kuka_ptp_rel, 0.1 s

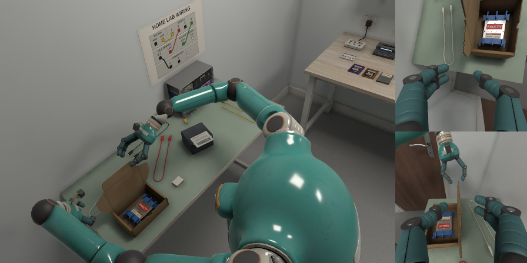R joints 69 66 -51 101 107 -34 57, 575 -95 251, 42 78 -46, 90 -42 10, 49, tips 0 -34 145, 12 33 146, -12 33 147. L joints 79 24 -12 44 59 -94 -1, 659 114 159, 11 -48 -87, -93 26 -25, 45, tips 0 32 145, 12 -31 147, -12 -31 147. Torso joints 473. Base. Camera 12 481 1077, 30 -65 -70, -94 -32 -9

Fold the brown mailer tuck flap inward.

R: PTP_REL {A1 -0.11, A2 -0.17, A3 0.10, A4 -0.21, A5 0.27, A6 -0.04, A7 -0.23}
R: GRIP(50.0)
L: PTP_REL {A1 -0.06, A2 -0.09, A3 -0.02, A4 0.11, A5 -0.04, A6 0.03, A7 0.11}
L: GRIP(45.7)
